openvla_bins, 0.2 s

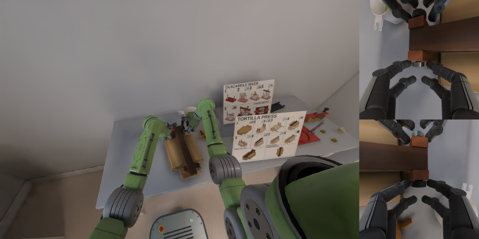R 44 53 816, -38 48 79, -28 -87 40, 31, tips 19 -24 146, 18 23 146, -18 13 143, -18 -12 143. L -79 83 792, 18 22 96, 27 92 -27, 29, tips 18 22 146, 18 -23 147, -18 -13 144, -18 13 144. Base. Camera 730, 0 -68 -74

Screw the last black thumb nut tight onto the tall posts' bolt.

128 128 128 180 116 140 69 128 129 128 128 128 128 128 131 129 128 125 129 128 128 127 72 140 116 69 128 128 128 128 129 128 128 127 129 128 129 129 128 128 128
